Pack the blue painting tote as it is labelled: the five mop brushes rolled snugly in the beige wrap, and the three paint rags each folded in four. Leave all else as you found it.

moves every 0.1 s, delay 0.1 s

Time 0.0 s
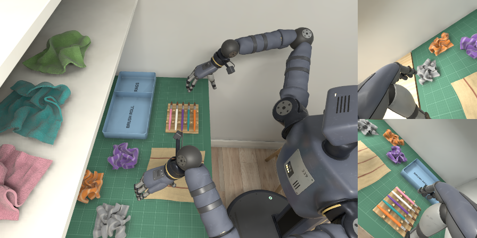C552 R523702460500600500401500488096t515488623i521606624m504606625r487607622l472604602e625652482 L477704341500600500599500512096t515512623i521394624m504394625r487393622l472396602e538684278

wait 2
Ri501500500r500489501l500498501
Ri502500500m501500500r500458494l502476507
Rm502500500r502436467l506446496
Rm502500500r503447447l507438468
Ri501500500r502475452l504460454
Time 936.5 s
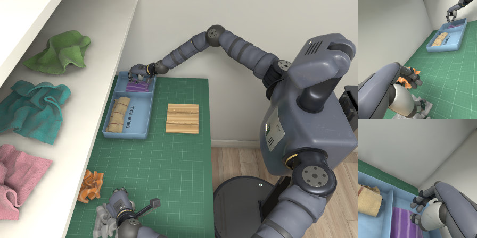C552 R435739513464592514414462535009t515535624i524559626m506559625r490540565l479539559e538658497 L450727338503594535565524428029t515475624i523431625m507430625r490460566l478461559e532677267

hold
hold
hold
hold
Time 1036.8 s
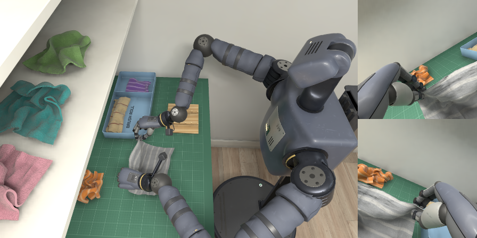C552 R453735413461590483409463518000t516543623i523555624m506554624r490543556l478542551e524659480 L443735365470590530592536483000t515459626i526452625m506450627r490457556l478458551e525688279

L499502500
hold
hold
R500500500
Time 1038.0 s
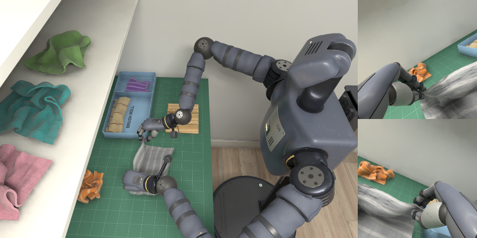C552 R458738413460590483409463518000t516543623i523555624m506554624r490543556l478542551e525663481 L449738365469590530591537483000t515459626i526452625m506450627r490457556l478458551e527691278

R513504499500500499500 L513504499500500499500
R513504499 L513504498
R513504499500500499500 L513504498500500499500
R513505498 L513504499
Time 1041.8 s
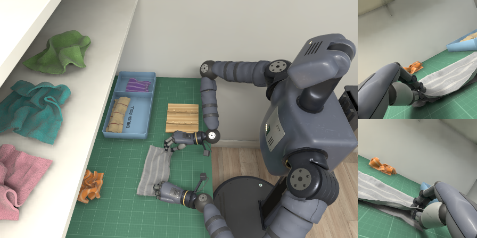C552 R484758412437577488423439515000t516543623i523555624m506554624r490543556l478542551e533695483 L475758364446576535578562486000t515460626i525452625m506451627r490457556l478458551e550714272

R499498500t499498500i500501500m501502500r500498506l501498503 L499499500t501491497i498502499m500503497r500501504l501502503
Rt499493501i500503501m501505501r500498505l501497506 L498498500t500504498i499492500m500492498r500502508l501503506
R499498501t499491502i500504501m501506501r500498508l501498506 Lt500501499i499495501m499498499r500501505l501502506
R499498501t499490502i501506501m500507502l500499505 L499498501t500508498i499490499m499490499l500501505
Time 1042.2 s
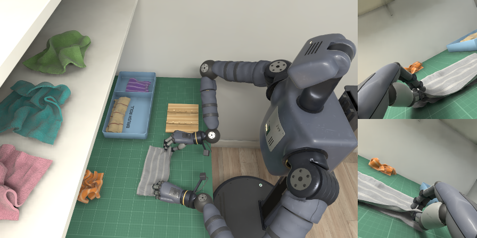C552 R484757412437577488422439515002t516539623i523557625m506557624r490541561l479539555e533695483 L474757364446576535578562486000t515460625i525448625m506447625r490459561l479461555e550714272

R498498500t500495501i501503500m500504501r500500504 L499498501t500503500i499496500m500497500r500500502
R498498500t500495500i500505500m500505500r500500502 L499497501t500509500i499490500m500490500
Rl500500501 L499498500i500493500r500500502l500500501
R503499500t500497500 L502499499r500500502
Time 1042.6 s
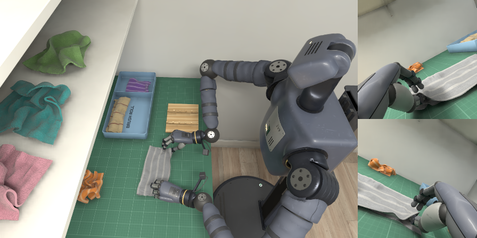C552 R483756412437577487422439515016t515532624i524562625m506563625r490540566l479539559e533694484 L474756364446576535577562486012t515467624i523439626m506439625r490459564l479461559e549714272

R507499499t500498500 L506499499t500502500i500499500m500499500
R509499499 L509499499t500502500i500499500m500499500r500501501
R509500498 L509499498t500501500
R508500498 L509500498
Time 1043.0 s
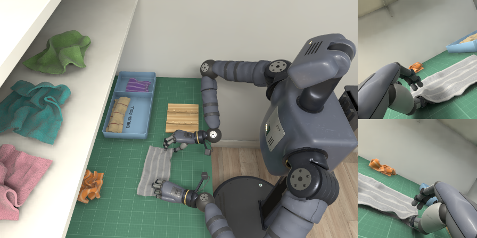C552 R486756412437577487422439515020t515529624i523564625m507565625r490540566l478539560e534695484 L477756364446576535577562486020t515470624i524436625m506436625r490459566l478461560e550714271

R508499498i500501500m500501500e499500498 L509500498t500501500
R509499499 L509500499
R509499499 L508500499
R509500498 L509500498
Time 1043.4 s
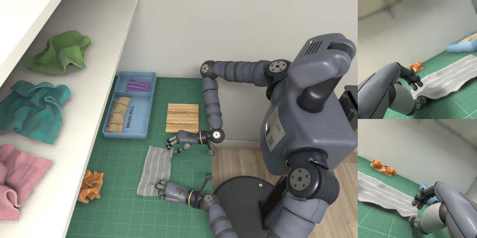C552 R490756411437577488423439515021t515529624i523565625m507565625r490540566l478539560e534696484 L480756363446576535577562486021t515471624i524435625m506435625r490460566l478461560e553713269

R508500498e504506502 L509499498
R506500499e505506502 L506499499
hold
hold
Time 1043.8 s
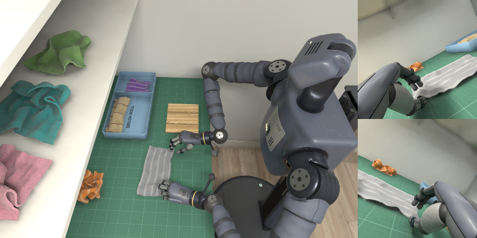C552 R493756411437577488423439515021t515529624i523565625m507565625r490540566l478539560e536698484 L483756362446576535577562486021t515472624i524435625m506435625r490460566l478461560e554713268

hold
hold
R503495499500498499500t500498500i500501500m500501500 L504495498500502498500i500499500m500499500
R505490498500496497500t500497500i500502500m500502500 L507490496499504497500t500501500e497485489
R502484497501494494500 L505485492498506495500
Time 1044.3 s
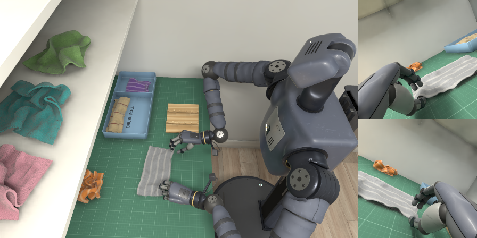C552 R493754410438577486421440513022t515528624i523566625m507566625r490540566l478539560e536697485 L484754362448577536578560484022t515472624i524435625m506435625r490460566l478461560e554712267

R498481495501491492500t500497500i500503500m500503500 L500482488498508493500
R495479494502488491500e498466515 L497480485497510492500
R493479494503487490500t500497500i500503500m500503500e497462512 L496480483497511492500
R492482492504487490500 L494481482497511492500
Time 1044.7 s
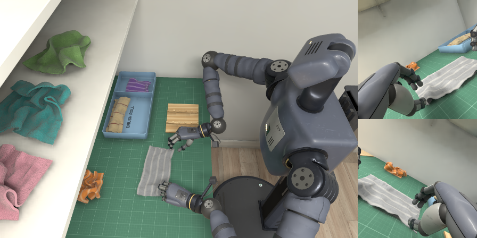C552 R493747408450585480414449500029t515525624i523569625m507569625r490540566l478539560e535687490 L485747357461584538581551472023t515472624i524434625m506434625r490460566l478461560e553700260

R491486490504487491500t500497500i500503500m500503500 L492483482497510492500
R490490487505485494500 L490486482498508494500
R488494486505484496500t500496500i500504500m500503500 L489489481499506496500
R488499484506484496500e489477490 L489492481498506496500
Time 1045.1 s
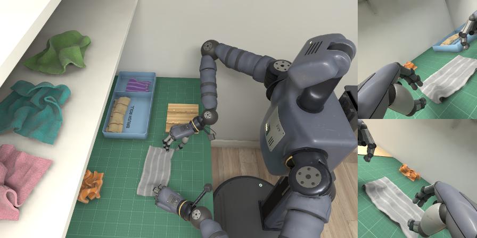C552 R489741403465591478411460478034t515522624i524572625m507572625r490540566l478539560e534674492 L482740349474588540581542459023t515473624i524434625m506434625r490460566l478461560e552685254

R488501482506484497500t500496500i500503500m500503500e486477486 L489493481498506496500
R487501482506484497500i500502500e487480484 L488493481498506497500e498483499
R488501482506484497500t500497500i500503500m500503500e487480482 L488494481498506497500e491467501
R488500482506484497500 L488494482499506497500
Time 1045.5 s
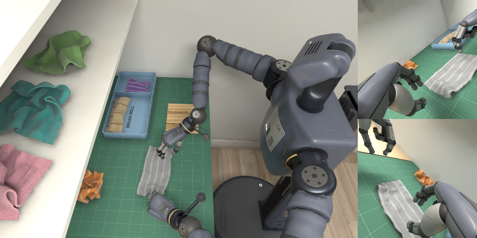C552 R484742395475594479417468454042t514518624i524575625m507575625r490540566l478539560e529665487 L477737341482590539579537451023t515473624i524434625m506434625r490460566l478461560e551675252

R488501482506484497500t501497500i500503500m500504500 L486492479498506497500
R487501482506484497500 L486492478497505497500e481453515
R488501482506484497500t500496500i500503500m500504500 L487492479497505497500e488468512
R488501482507484497500t500497500 L488493480498506497500e494482507
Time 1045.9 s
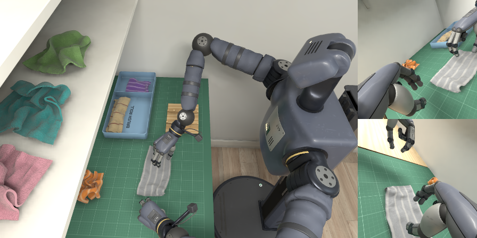C552 R479743388484597483430477432048t515516624i524578625m507579625r490540566l478539560e522655476 L471734332489592538576533443023t515473624i524434625m506434625r490460566l478461560e544655256

R488501481507484497500t500496500i500503500m500503500 L489495480498506496500e495491505
R488501481506484497500 L489494480498506496500e496494504
R488502482506484496500t500497500i500503500m500503500 L488494481498505497500e495495505
R488501482506484496500 L488494482498505497500e493496506
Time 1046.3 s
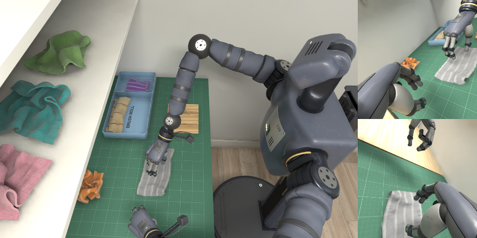C552 R474744380492599490448487416055t515512624i524581625m507582625r490540566l478539560e517645459 L467732323497593536572527436023t515473624i524434625m506434625r490460566l478461560e542650259

R488500481506484497500t500497500i500504500m500503500 L488493482498506497500e494498505
R488501480506484497500e496505464 L488493481498506497500e493502505
R489502482506485497500i500502500e496512472 L489494482498505497500e493504504
R494502491504491498500 L493496490498503498500e496504502
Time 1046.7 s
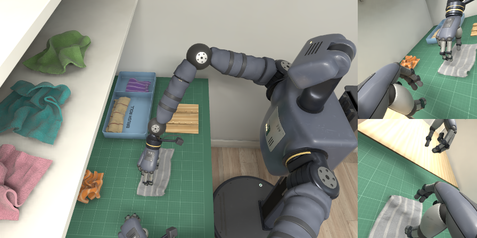C552 R469744372499600498470498405061t515509624i524585625m507585625r490540566l478539560e515643440 L462729315504594533567522429023t515473624i524434625m506434625r490460566l478461560e539649261

Le498501501
R501500500
hold
R500501499i500499500m500499500 L500500499
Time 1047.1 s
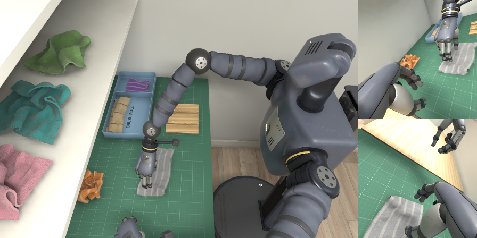C552 R468744370500600500475500403061t515509624i524585625m507585625r490540566l478539560e515645436 L461728314506595532566520428023t515473624i524434625m506434625r490460566l478461560e538650262

R499506496500499500500
R499511492500497500500t500501500e497515497
R500513490500496500500i500499500e496520498
R500513490500496500500e497520498
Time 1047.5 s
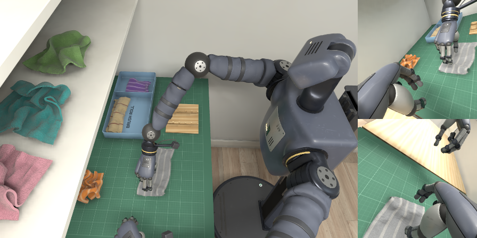C552 R467748368500600500477500403061t515509624i524584625m507584625r490540566l478539560e514648435 L461728313506595532566520428023t515473624i524434625m506434625r490460566l478461560e538650261

R499513490500496500500t500506500i500497500m499497500r500500499l500500499e497521495
R499514490500495500500t500502500i500498500m500498500r499500500l501500500e498523497
R499513490500496501500t500508500i500496500m500496500r500500499l501500499e498521496
R500513492500497501500t500499500i501500500m500499500r500500501l501500500e498520496
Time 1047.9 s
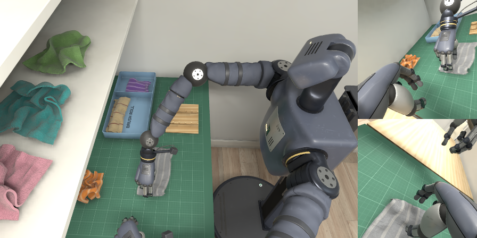C552 R467754364500600501484501401055t515512624i524582625m506582625r490540566l479539559e513657433 L461728313506595532566520428023t515473624i524434625m506434625r490460566l478461560e538650261

R500509495500498500500i500501500m500501500e500514499
R500506498501499500500m500501500e500508498
R500504500e499506500
R500504500e500506501
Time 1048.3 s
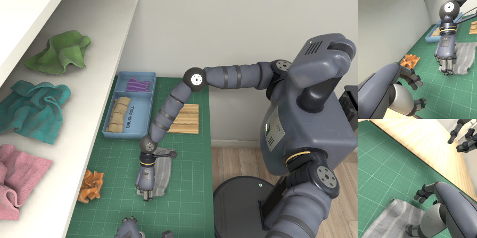C552 R467757362500600501487501401055t515512624i524582625m506582625r490540566l479539559e512664432 L461728313506595532566520428023t515473624i524434625m506434625r490460566l478461560e538650261

R500504500e500506502
R500503500e500504501
R500504500501500500500e500506500
R500504500
